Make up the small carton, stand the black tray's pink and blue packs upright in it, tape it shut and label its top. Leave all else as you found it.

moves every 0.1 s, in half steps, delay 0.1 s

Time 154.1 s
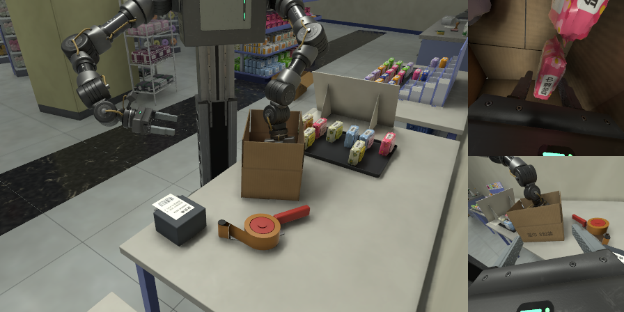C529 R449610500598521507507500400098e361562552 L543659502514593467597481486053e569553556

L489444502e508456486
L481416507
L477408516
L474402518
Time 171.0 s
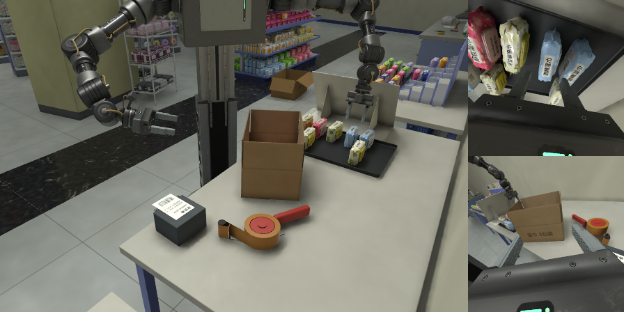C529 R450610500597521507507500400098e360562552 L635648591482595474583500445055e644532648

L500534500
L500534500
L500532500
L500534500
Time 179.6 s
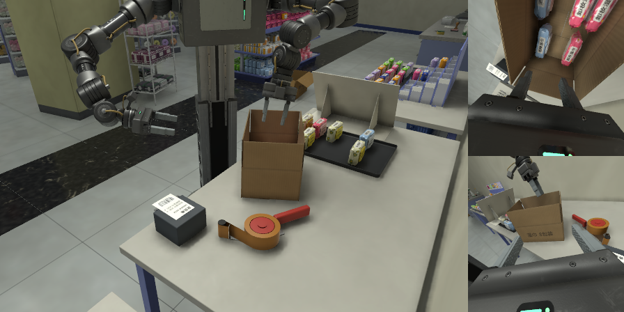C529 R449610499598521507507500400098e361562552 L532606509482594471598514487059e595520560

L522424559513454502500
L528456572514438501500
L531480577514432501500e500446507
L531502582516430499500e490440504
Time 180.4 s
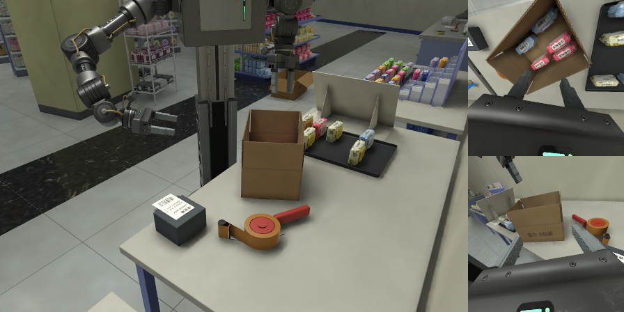C529 R449610500598521507507500400098e361562552 L543595538502598480577512563059e595501563

L531538582512430497500e483496492
L528540579510430496500e479500489
L528540579510428496500e485514491
L528542579509430495500
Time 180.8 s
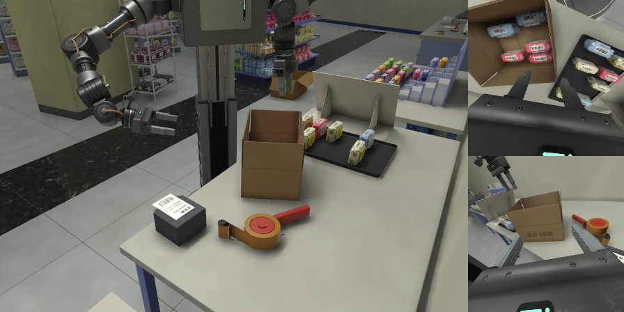C529 R450610500597521507507500400098e361562552 L548601552510599489544506589059e593501561

L529544578509430495500
L528546577507430493500
L527548575507430493500
L524548574506432491500
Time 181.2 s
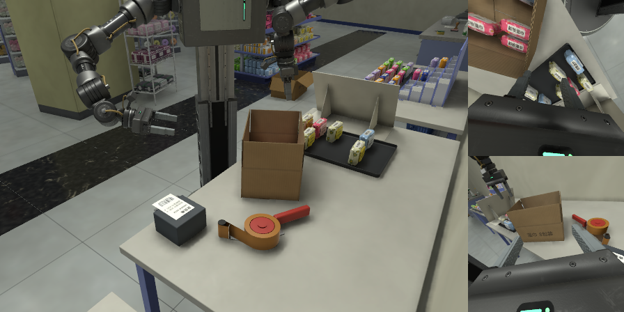C529 R449610500597521507507500400098e361562552 L554610567516599501497500600059e592509560

L524550574506430491500e504552500
L522552571505432490500
L524556570507430489500
L522562566506430487500e528578515
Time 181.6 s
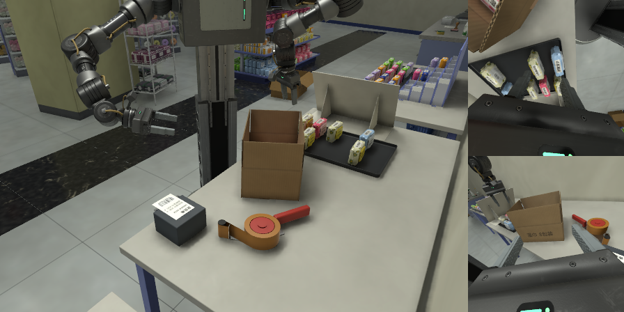C529 R449610499598521507507500400098e361562552 L558620582519597513452498587059e594519559

L522568562504434488500
L518588557502456492500
L516600549502482496500
L511580533
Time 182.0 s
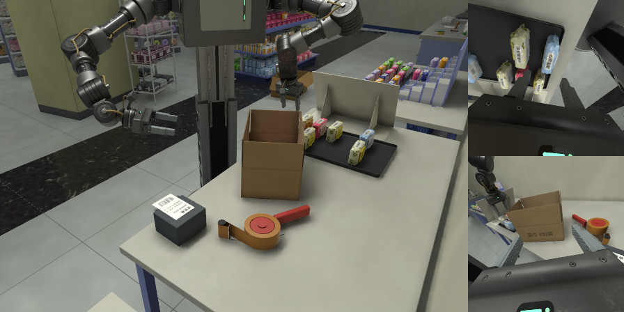C529 R450610500597521507507500400098e360562552 L563634594518595524420500559059e599536563

L504542514
L500512500
hold
hold
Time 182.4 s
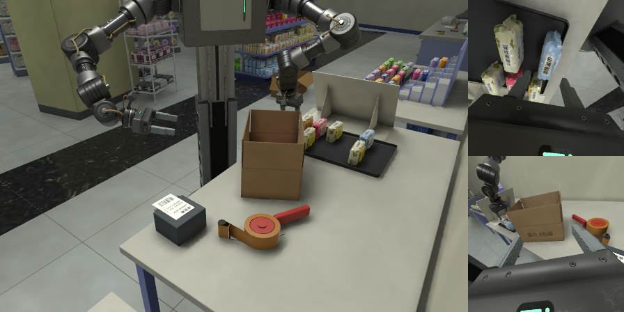C529 R450610500597521507507500400098e361562552 L564645599518595525419500558059e600546567

hold
hold
L502534503498498501500
L502566508500496500500e514564534
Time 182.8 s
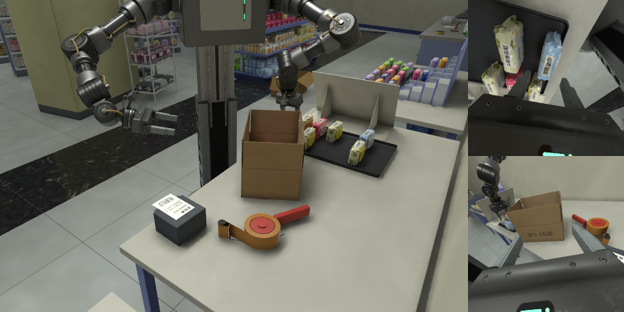C529 R450610500597521507507500400098e361562552 L564646598518595525419500558059e600546567

L504572507e511570538
L504556502500498500496e504548526
L500534500e499522510
L498516501498500501478
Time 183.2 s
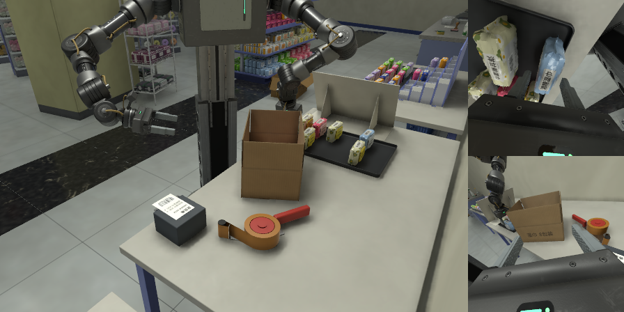C529 R450610500597521507507500400098e361562552 L565659599517595526418500557059e601557572

hold
hold
hold
hold
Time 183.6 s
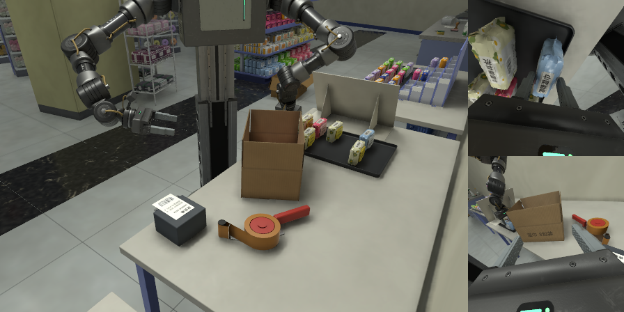C529 R449610500598521507507500400098e361562552 L564660599517595525418500557044e601559573

L500500500500500500490
L500498500
L500492500
L500480500
L500446500
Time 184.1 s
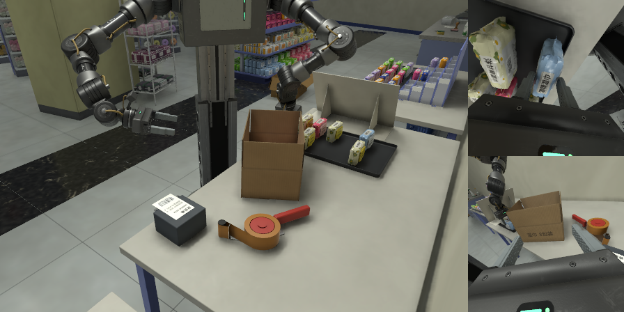C529 R450610500597521507507500400098e361562552 L564659599517595525418500557044e601558573

L502414499
L501384490
L504372479500504500500e507392470
L504378465499522503500e491374463
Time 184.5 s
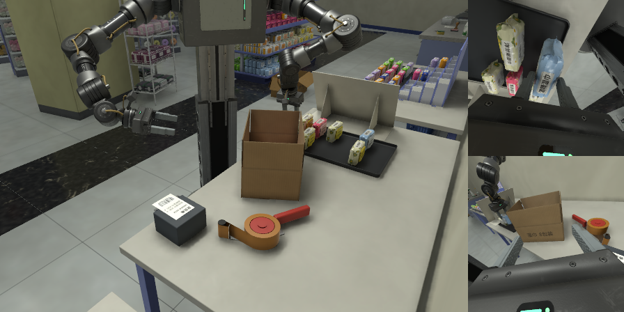C529 R450610500598521507507500400098e361562552 L564641598517595525418500557044e603548570

L506388452500542504500e481368465
L503400444500558507500e482378478
L503404440498566508500e486388492
L501408433498570508500e483380499
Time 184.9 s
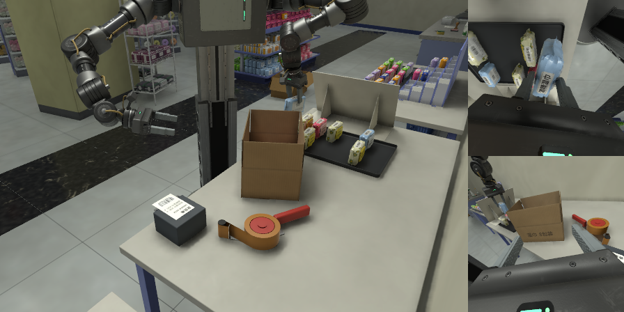C529 R449610499598521507507500400098e360562552 L565619589520596519439497579044e601523564

L499414430497570507500e480386505
L495416423497570507500e486398516
L489420420498570504500e497416518
L484428413498570504500e494432518
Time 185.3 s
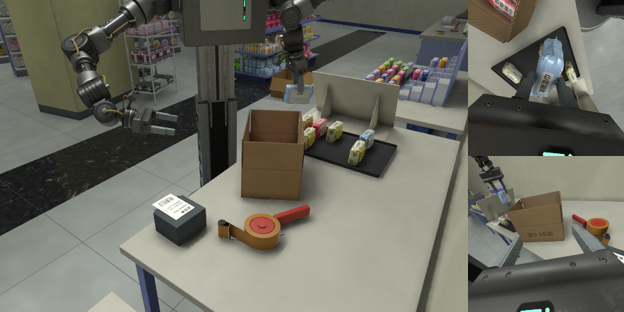C529 R450610500598521507507500400098e361562552 L564600572521598505489497599044e599497566

L481438411498572504500e491444515
L476452411495570503500
L472462412495572503500
L468474414496572500500
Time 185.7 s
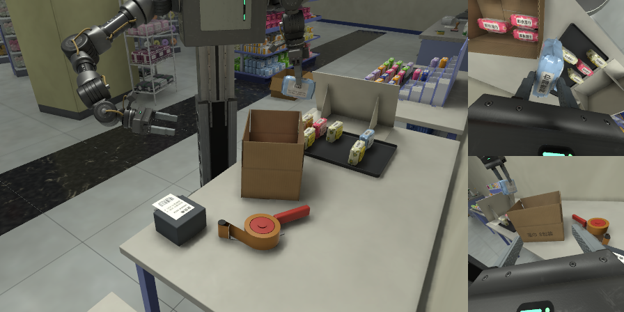C529 R450610500598521507507500400098e361562552 L561590557519598494531499595044e597490568

L464486419496572500500
L464496426494570499500
L462502430493570500500e484506489
L460508435494570499500e487514487
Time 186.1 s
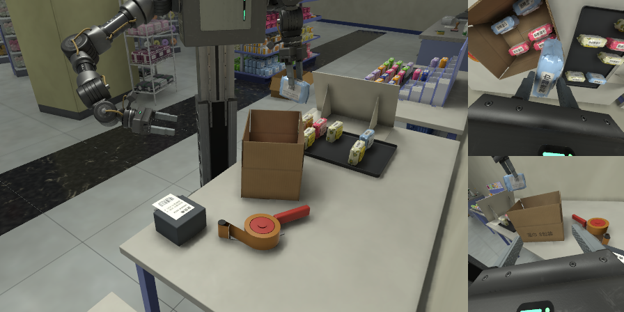C529 R449610499597521507507500400098e361562552 L554588541514598483572501569044e595489566

L459510441493570497500e493528485
L459512445492570498500e497530488
L458512446492570498500
L458512446491570496500
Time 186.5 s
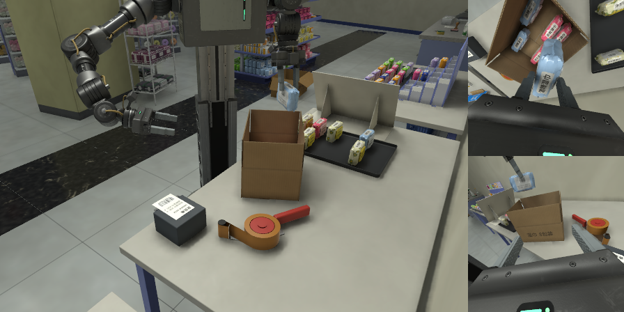C529 R449610499597521507507500400098e361562552 L546590528505597474596502527044e593493564

L457512445491566496500
L450518425493548497500
L447524410497524499500
L462522430497508499500
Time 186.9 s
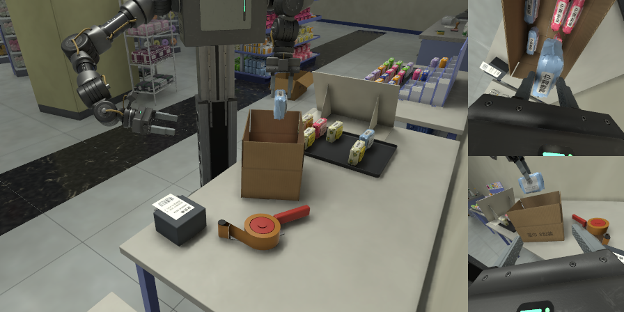C529 R450610500597521507507500400098e361562552 L536593515496595470599500488044e589498560

L481514462
L495506491
L501500502
hold
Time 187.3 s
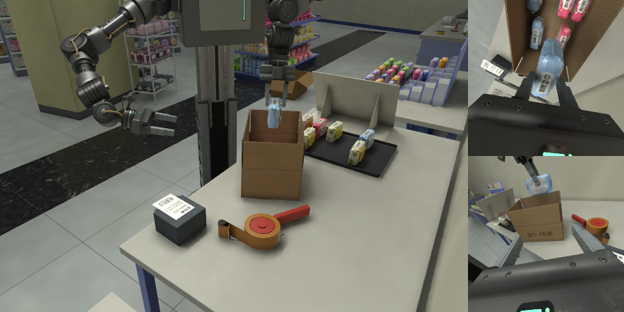C529 R449610499598521507507500400098e361562552 L532596507496595469599500486044e583502556

hold
hold
hold
L499538498
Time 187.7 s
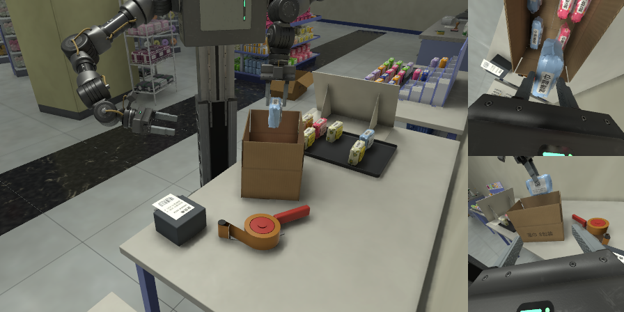C529 R449610499598521507507500400098e361562552 L533596508496595469599500487044e583502556

L501578497e493552488
L502604499e489568486
L501602494
L498602492
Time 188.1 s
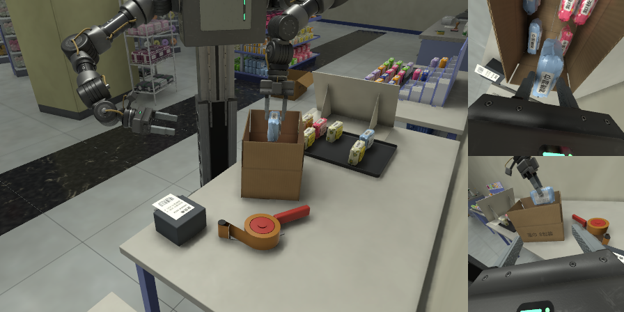C529 R450610500597521507507500400098e361562552 L533611507496595469599500487044e581511554

L496600490
L498598485
L498598482
L499600487
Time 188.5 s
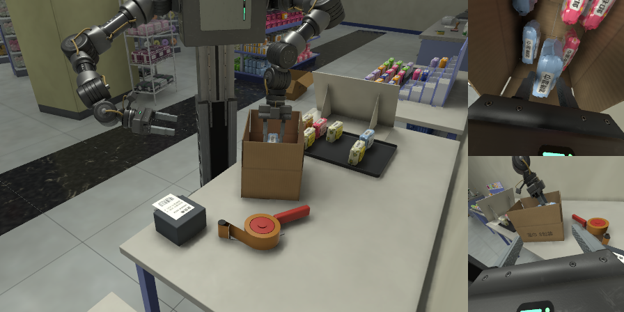C529 R449610500597521507507500400098e361562552 L532632504496595469599500487044e577527553

L499598494
L494580501e483574510
L488560503e486560511
L477532505500500504500e487538506
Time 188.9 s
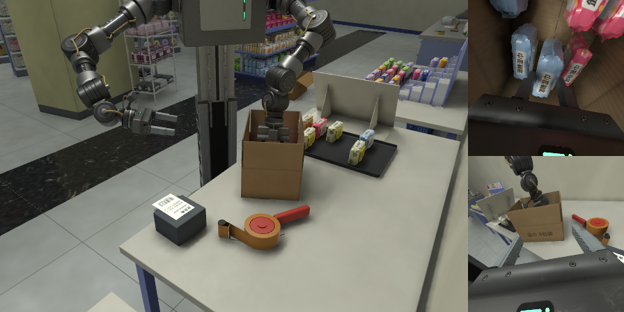C529 R449610499597521507507500400098e361562552 L531650503496595469599500487044e572543554

L470514504501500509500e488518500
L467502504501500509500
L472500503501500506500
L483498503
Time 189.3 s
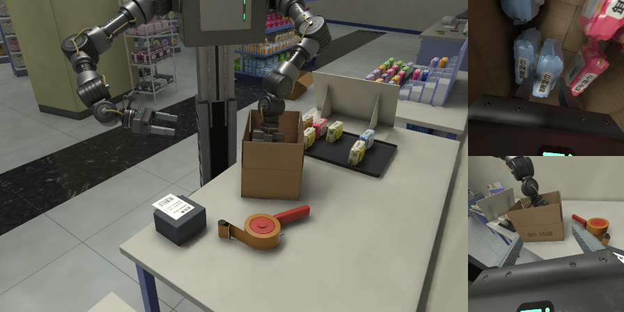C529 R450610499597521507507500400098e361562552 L525653504491595470599505487044e569548554

L498498501
L521498499498502497500
L545498496498502489500
L561498496498500485500
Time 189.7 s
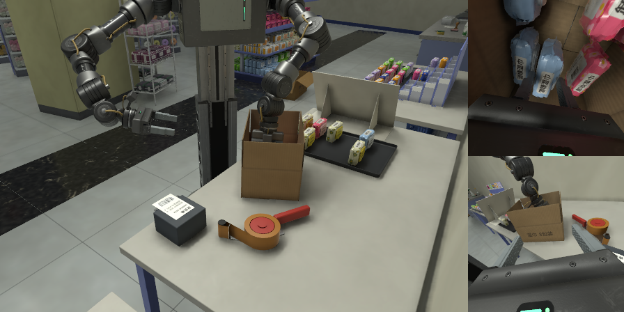C529 R449610499598521507507500400098e361562552 L527653503493595470599503486044e570548554

L562498495498498485500
L549498496497500488500
L536498497498500489500
L518498498
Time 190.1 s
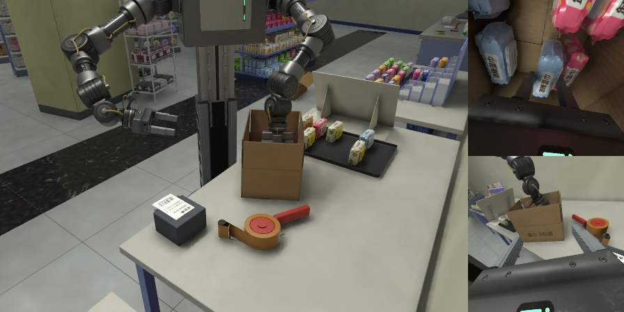C529 R450610499597521507507500400098e361562552 L538653502502595468599494486044e573546555

L506500499499500494500
L491506501499500487500
L483512503496500479500e449528496
L482522504497500483500
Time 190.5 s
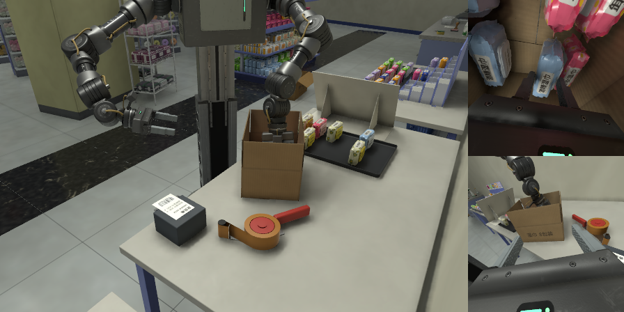C529 R450610500597521507507500400098e361562552 L538654502508594468598487486044e570547554

L488528503
L496520500
L501508502500500500510
L501502502500500500507
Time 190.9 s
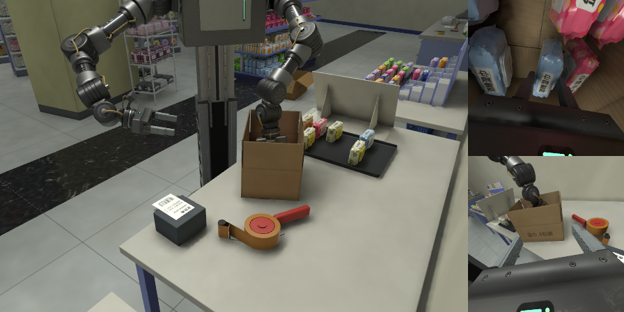C529 R449610499598521507507500400098e361562552 L536658502514593466597481487044e564552555

hold
hold
hold
hold
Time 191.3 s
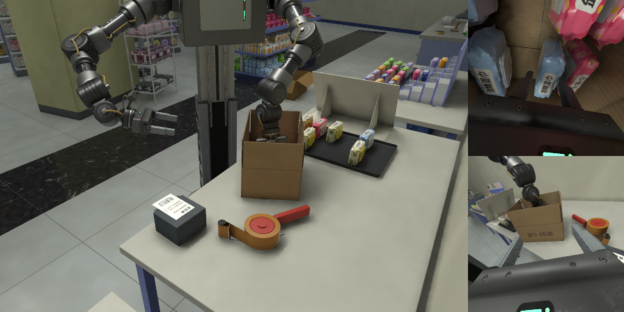C529 R449610500598521507507500400098e361562552 L536659503514593467597481487051e563553555

hold
hold
L496472500
L490444504
L493416507
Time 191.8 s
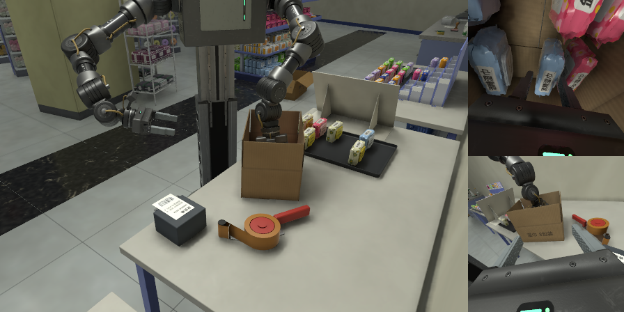C529 R450610499597521507507500400098e361562552 L536655502514593466597481487051e564552554

L498406513
L504400514
L504398514
L499398514502500503500
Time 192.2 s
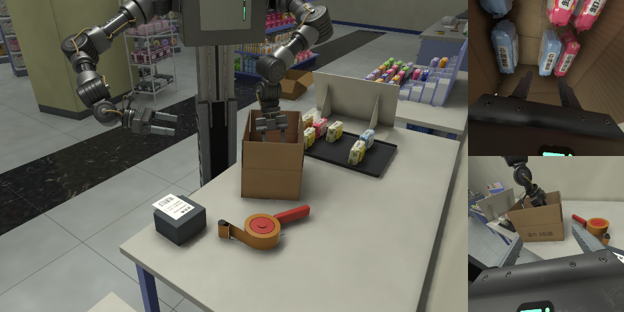C529 R450610500598521507507500400098e361562552 L535634505514593466597481487051e571535552

L496400512503500505500
L493400511501500506500
L497400514501500506509e524426504
L522404524503500505500e542424514
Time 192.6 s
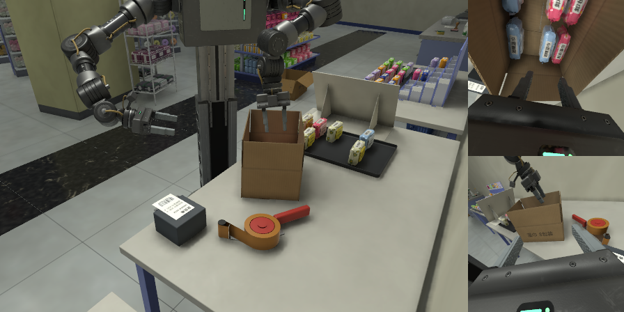C529 R449610499598521507507500400098e361562552 L534617507510594466598484487051e576525552

L555414536
L587446554504504500500
L606480566507510500500
L615510573510514501500
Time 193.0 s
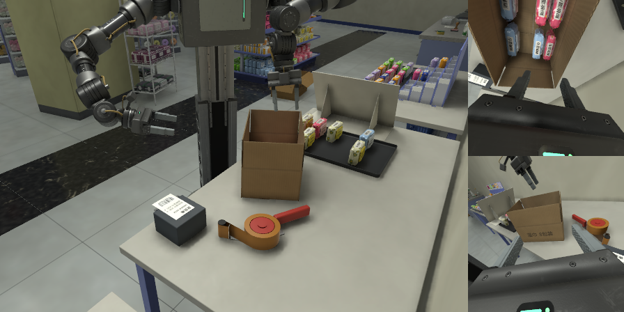C529 R449610499598521507507500400098e360562552 L546602516509594468598486484060e588512557

L617520572512518500500
L611528570512518500500e604510577
L608532570513518499500
L607536571513520499500
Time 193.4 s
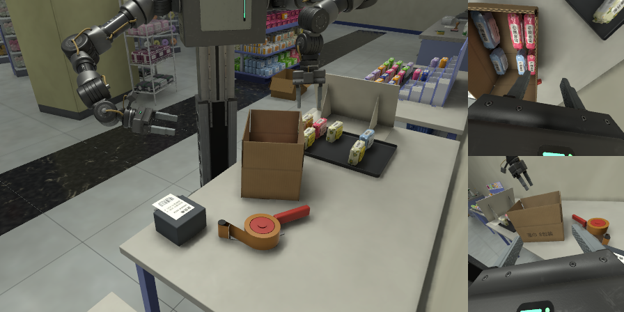C529 R450610499597521507507500400098e361562552 L568606530505596474595488472060e611513571

L608540570513520499500
L608542570512518500500
L610542569512518500500e564516592
L606542569512520500500
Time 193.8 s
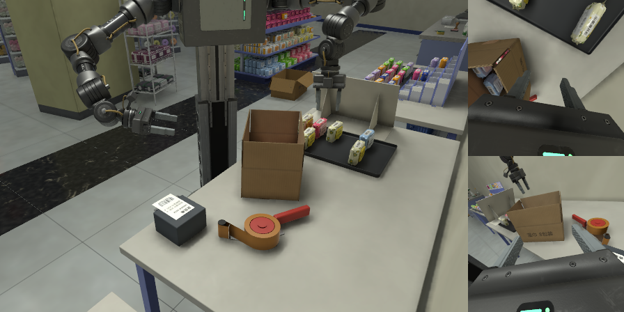C529 R450610500597521507507500400098e360562552 L593615545502599483590491457060e630518594

L605544567512520500500
L605544567512520500500
L607546568512518500500
L607548568512520500500
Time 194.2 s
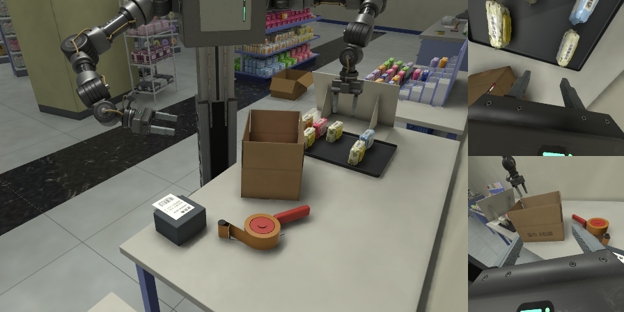C529 R449610500598521507507500400098e360562552 L611623557500600490584494446060e637521607

L607550568512520500500
L606552569512518500500
L604552566511514498500
L599560561506510499500e507538538
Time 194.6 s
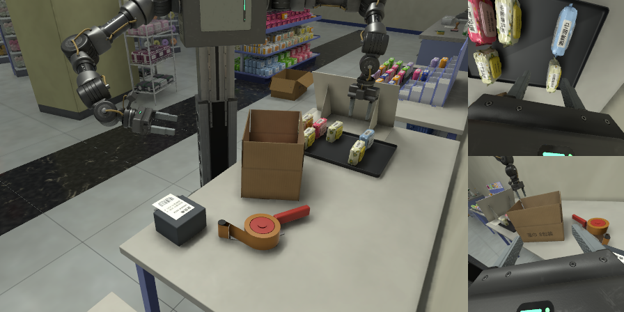C529 R450610500597521507507500400098e360562552 L632633571499600498577500436060e641526619

L590564555
L561550538
L528528515
hold
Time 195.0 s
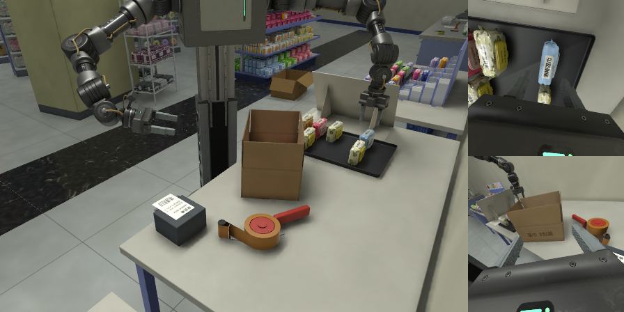C529 R450610500597521507507500400098e360562552 L648644580499600500574501433060e642532625

hold
hold
hold
hold
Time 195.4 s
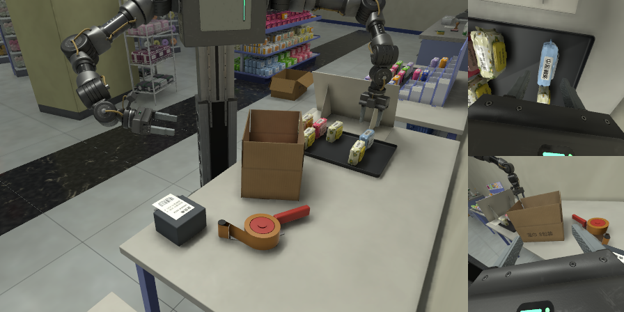C529 R449610500598521507507500400098e360562552 L648645580500600500574500433060e642533625

L499536498500494500500
L499566494500488500500
L497574495
L500556496500496500495
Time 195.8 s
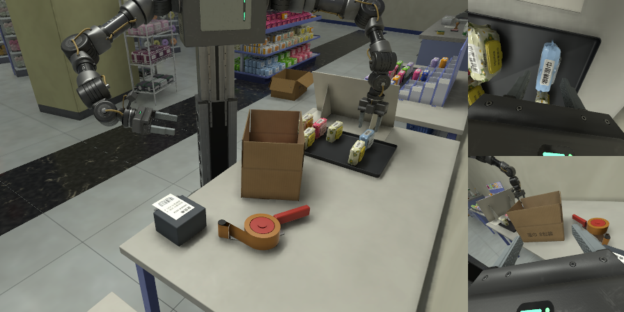C529 R449610500597521507507500400098e360562552 L648653580500600500578500437060e641536622

L500532500
L500514500499500498481
hold
hold
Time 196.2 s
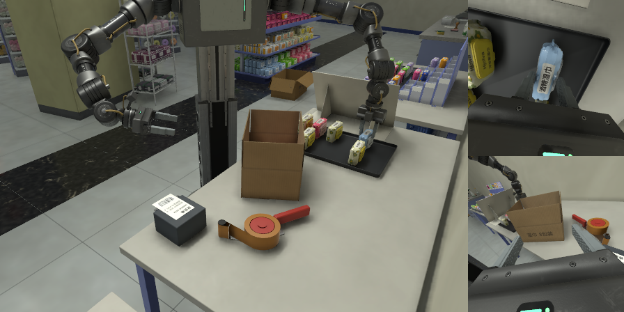C529 R450610500597521507507500400098e360562552 L648659580500600500578500437044e639542618

hold
L500500500500500500491
hold
hold
L500492500
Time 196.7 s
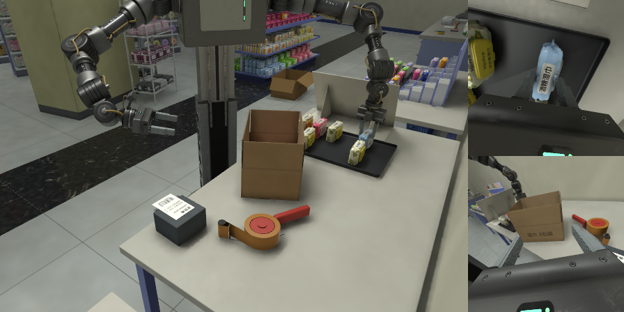C529 R450610499597521507507500400098e360562552 L648659580500600500578500437044e639542618

L500480500
L502446499
L498412501
L492382495
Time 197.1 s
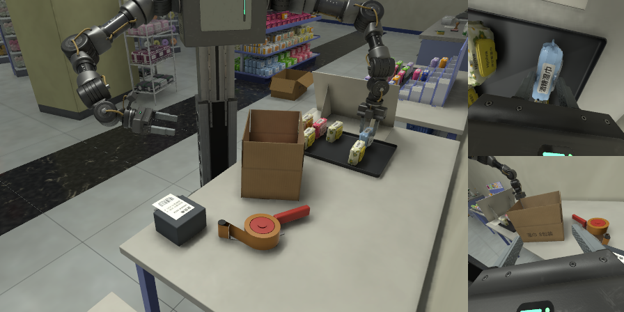C529 R450610499597521507507500400098e360562552 L648655580500600500578500437044e640539620

L486368492
L472366482
L457372472
L438384460e501452490
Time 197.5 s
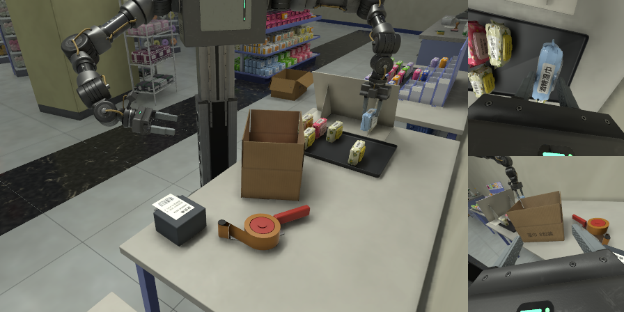C529 R450610500598521507507500400098e360562552 L644627577500600500578499437044e643525630

L421396455501498502500e497454472
L403412449501488502500e492460453
L393428448500476500500e485458437
L386442448500470500500e475454421
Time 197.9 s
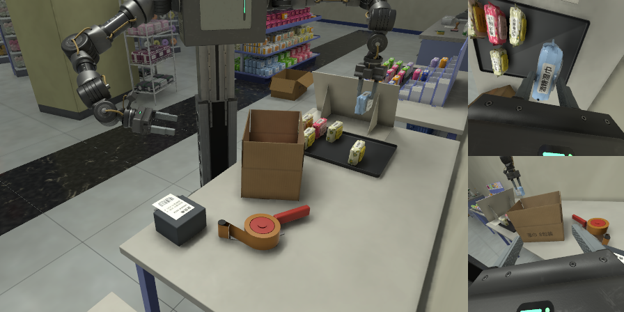C529 R450610500598521507507500400098e361561552 L631609570500600500580500440044e642518625

L380450449501472502500e466448410
L375458450501474502500e460454405
L373462449500476500500e449454398
L374468451500478500500e439454397
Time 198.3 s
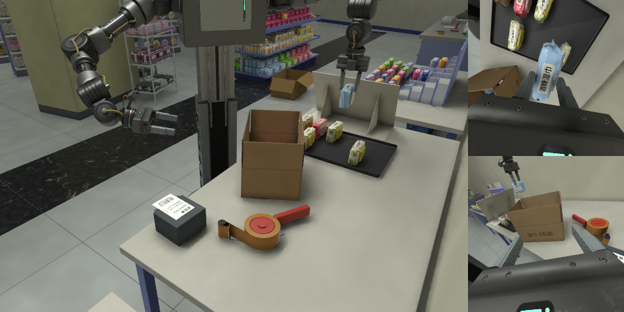C529 R449610499597521507507500400098e361562552 L604598558500600500591500458044e634507603

L372470452500478500500e430458397
L373472454501478502500e423466402
L371476455501480502500e419476406
L372476452500480500500e411480409
